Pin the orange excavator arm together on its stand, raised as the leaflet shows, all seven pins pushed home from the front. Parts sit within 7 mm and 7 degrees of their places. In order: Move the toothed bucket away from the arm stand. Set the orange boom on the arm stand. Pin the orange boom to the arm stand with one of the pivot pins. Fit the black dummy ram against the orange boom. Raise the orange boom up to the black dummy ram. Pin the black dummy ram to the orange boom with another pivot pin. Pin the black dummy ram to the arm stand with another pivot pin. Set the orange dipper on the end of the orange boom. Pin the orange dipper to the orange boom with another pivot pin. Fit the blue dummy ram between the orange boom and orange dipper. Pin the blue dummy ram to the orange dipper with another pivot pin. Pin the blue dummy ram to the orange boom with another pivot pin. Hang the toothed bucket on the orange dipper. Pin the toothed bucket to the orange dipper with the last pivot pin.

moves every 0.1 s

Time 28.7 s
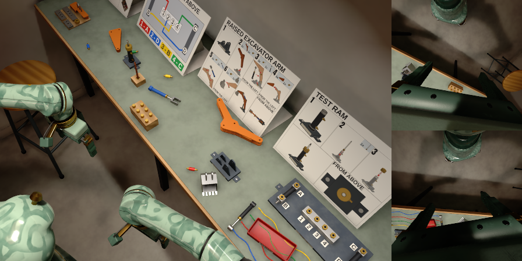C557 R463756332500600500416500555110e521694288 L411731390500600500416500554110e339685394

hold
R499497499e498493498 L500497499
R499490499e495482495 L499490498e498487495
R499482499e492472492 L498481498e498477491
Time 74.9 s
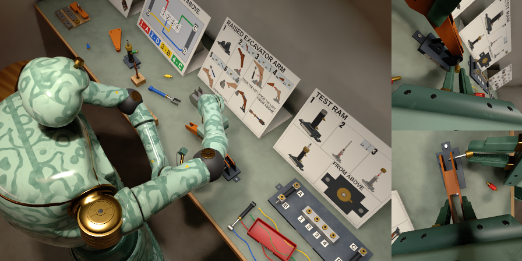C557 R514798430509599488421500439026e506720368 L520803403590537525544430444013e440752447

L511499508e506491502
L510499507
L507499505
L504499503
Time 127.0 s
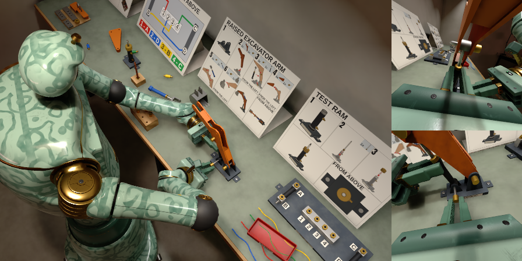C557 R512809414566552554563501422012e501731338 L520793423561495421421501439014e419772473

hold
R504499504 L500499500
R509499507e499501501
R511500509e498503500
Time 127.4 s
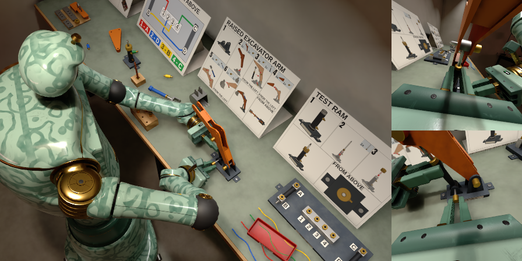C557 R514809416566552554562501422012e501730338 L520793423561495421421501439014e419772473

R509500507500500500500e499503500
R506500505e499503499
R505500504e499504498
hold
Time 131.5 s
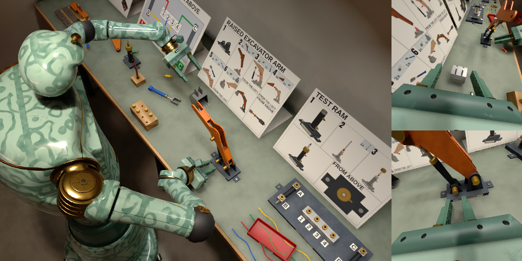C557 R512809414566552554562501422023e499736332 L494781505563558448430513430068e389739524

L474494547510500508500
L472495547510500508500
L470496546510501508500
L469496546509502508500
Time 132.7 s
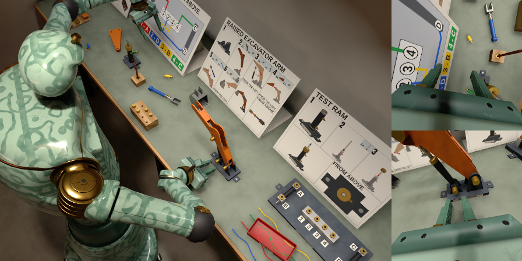C557 R512809414566552554562501422023e499736332 L448781563530592476418512444068e376721530

L456514532509507508500
L455518528508508508500
L454520525508509509500
L455524521509509508500
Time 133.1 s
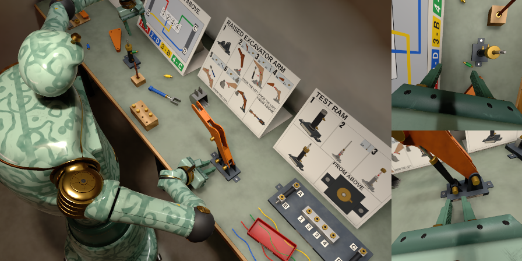C557 R512809414566552554562501422023e499736332 L428788576516598485411508455068e374720530

L455528517509510508500
L456531513508510507500
L459533509508510506500
L467529504507509505500
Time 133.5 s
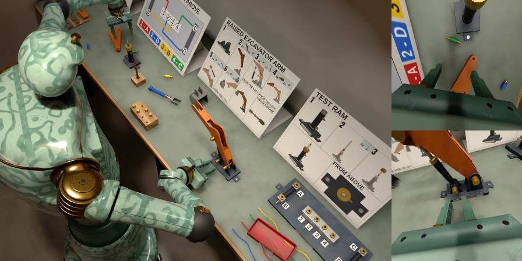C557 R512809414566552554562501422023e499736332 L409802582504600496405503470068e368721529

L476521501505507504500
L487511500
L496503500
L500500500
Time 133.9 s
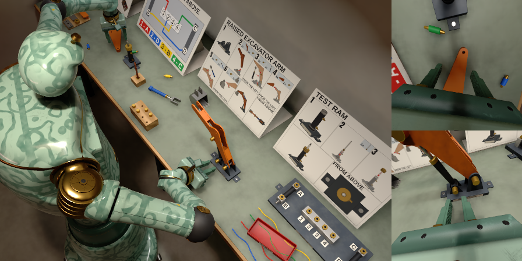C557 R512809414566552554562501422023e499736332 L403808582500600500403500477068e366721529

hold
L500500499500500500489
L497505498500500501500
L495510498
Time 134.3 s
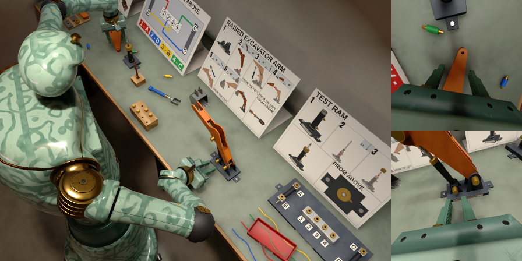C557 R512809414566552554562501422023e499736332 L402809582499600500403499477057e366721528

L496513498
L498513499
hold
L500501500
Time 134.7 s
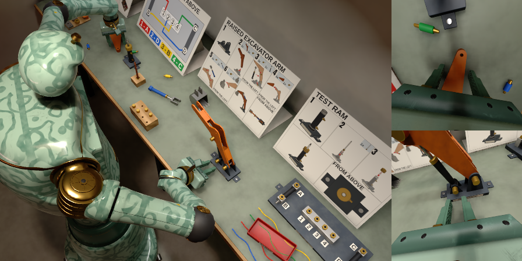C557 R512809414566552554562501422023e499736332 L401813582499600500403499477057e367724528

hold
L500500499500500500460
L500500500500500500460
L500500500500500500460
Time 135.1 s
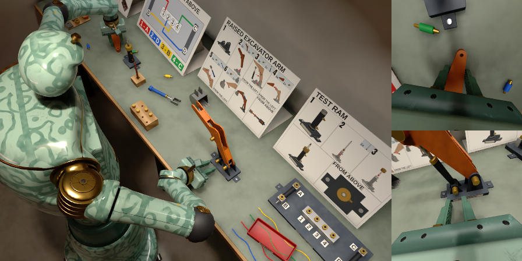C557 R512809414566552554562501422023e499736332 L401814581499600500403499476037e367724528

L500500500501500500490
L500500499500500500490
L500499499500500500490
L500499500
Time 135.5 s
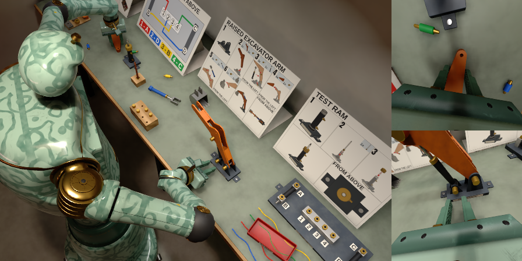C557 R512809414566552554562501422023e499736332 L401814581499600500403499477037e367724528

hold
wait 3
R496489503500500502500 L500489500
R491477506501500505500 L500477499
R486466510501500507500 L502463495499504500500
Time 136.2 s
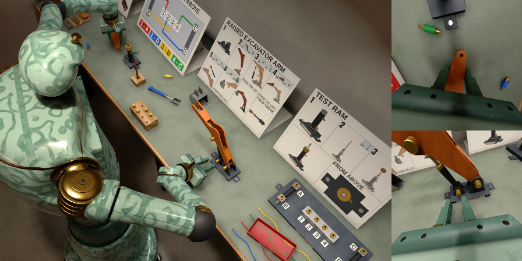C557 R510804416564554554562504422023e500733331 L401809581499600500403499477037e365720528

R483459513502501508521 L506453490497509500500
R481456515502501510500e508476505 L509449487495513499500
R480456515502501511506e508474508 L512449483494515498500
R479457516501501511500 L514451479493517497500
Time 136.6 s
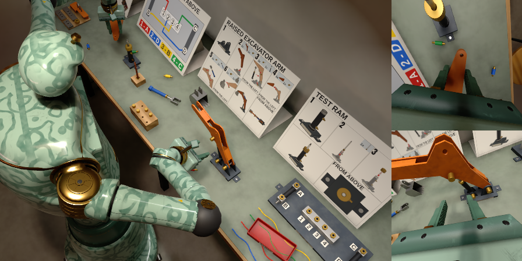C557 R503788421558560555560513421047e503723332 L404791577500600496400500491037e360708529

R478457517501501511500 L516451476493519497500
R477458517502501511500 L519454474493521496500
R476459518501501512500 L521457471493522494500
R475459519501502513500 L524460467493524492500
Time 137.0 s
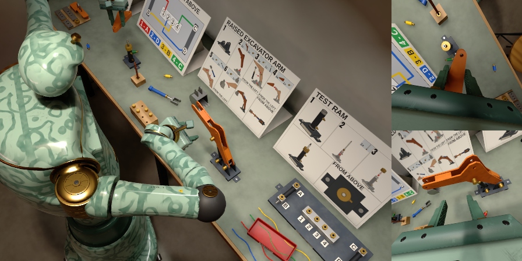C557 R494769428548568555556525421047e505712339 L412771566503599486402506520037e357701527

R474460520501502513500 L526465463493526491500
R472462521500502514500 L529472460493527489500
R470465522500503515500 L531478457493528487500
R468467523500503516500 L532484455493529486500
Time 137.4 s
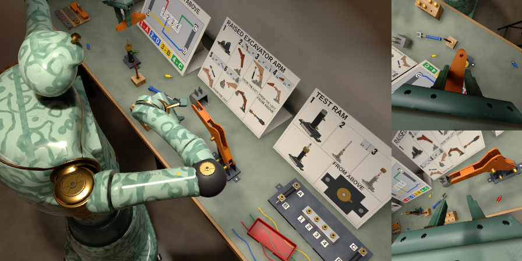C557 R480750438533578554545537419047e505699350 L426756548510596472423525558037e357700528

R467471524499503517500 L533490454494529484500
R471478521499503515500 L534497453495529482500
R478485515499502511500 L533502454496529481500
R488492508500501506500 L533506453497529479500
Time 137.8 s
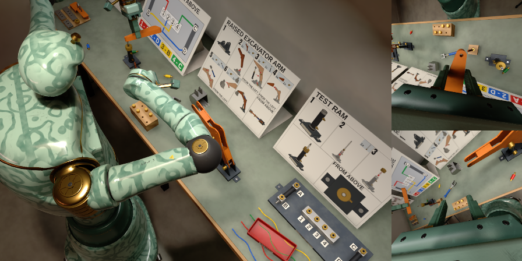C557 R468740447518584551532544416047e502691361 L440755528518590459463545581037e361706529

R496497503 L533510453497528478500
L532513454498527478500e513519502
R500500499 L531515455499527476500e515521501
L531516456500527474500e517525500
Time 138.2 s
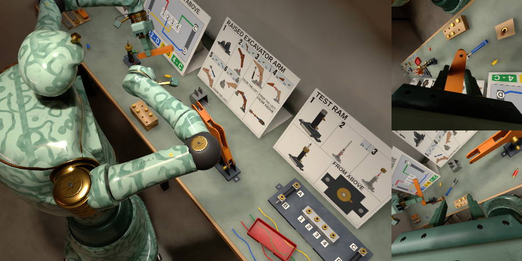C557 R467740448517584551531545416047e501690361 L454761508526581447515550585037e368715530

L529518456500527474500
L528518457501527472500
L526518458501527471500
L524517460501526470500
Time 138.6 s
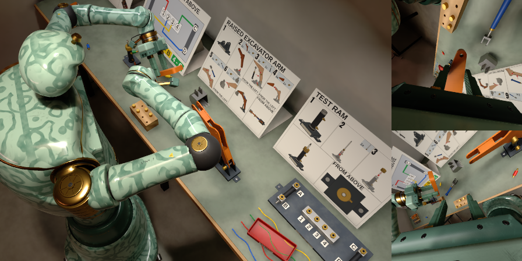C557 R467740448517584551531545416047e502690361 L466769490532569435566533568037e376730528

L523515462502525470500
L520512465502525469500
L517510467502524469500
L514507469502523469500
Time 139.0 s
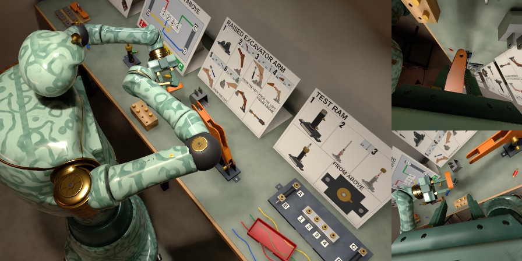C557 R467740448517584551531545416047e502690361 L475775474534556424593494537037e385746520

L512504472503522469500
L509500478502518474500
L505499485501513481500
L502499492500506490500
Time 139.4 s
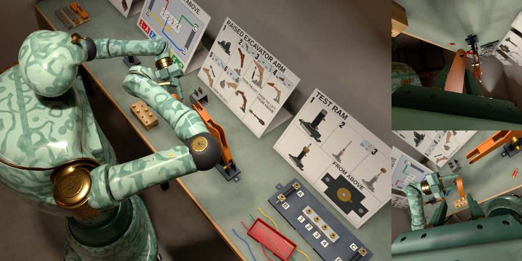C557 R467740448517584551531545416047e502690361 L479776465531545416590457509037e390756513

hold
L500499500500500500500
hold
B500500501
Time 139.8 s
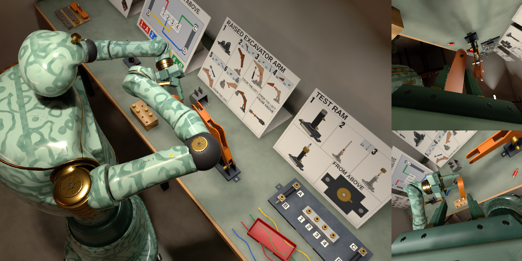C557 R467740448517584551532545416047e502690361 L479776464531545416589454508037e391756512

B498497509
B495492523
B492487538
B489482552
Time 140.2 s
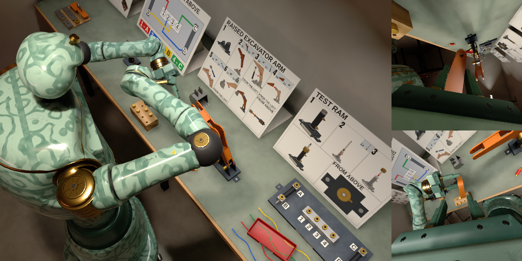C557 R462740449513584552537545419047e503690365 L474776466536545418588455514037e382756508

B488478561
L499499499 B487476566
L500499499 B487476568
B488478563
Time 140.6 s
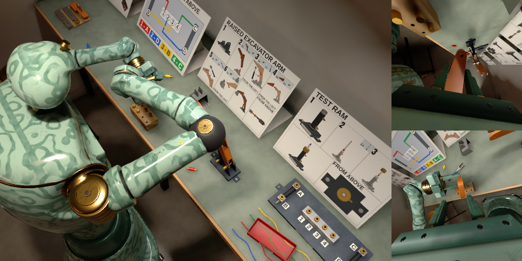C557 R449740450503584554552545427047e505690376 L457776469552545427583455531037e358756493

B488481555
B491485543
B494490528
B497495512
